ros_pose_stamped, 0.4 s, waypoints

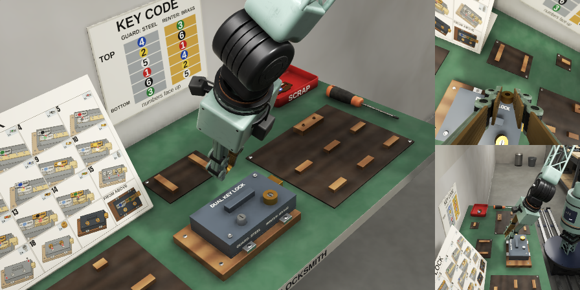R 870 119 121, 28 -35 -89, -36 -90 24, 26. Base. Camera 619 887 750, 26 -77 -59, -96 -26 -8
pose: {position: {x: 0.8698, y: 0.1191, z: 0.1208}, orientation: {x: 0.960, y: -0.158, z: 0.173, w: 0.155}}
gripper: {position: 0.0260}
base: {forward: 0.0000, left: 0.0000, turn_left: 0.000}

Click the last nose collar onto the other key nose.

pose: {position: {x: 0.8434, y: 0.1639, z: 0.1213}, orientation: {x: 0.868, y: -0.277, z: 0.338, w: 0.235}}
gripper: {position: 0.0121}
base: {forward: 0.0001, left: 0.0001, turn_left: 0.000}
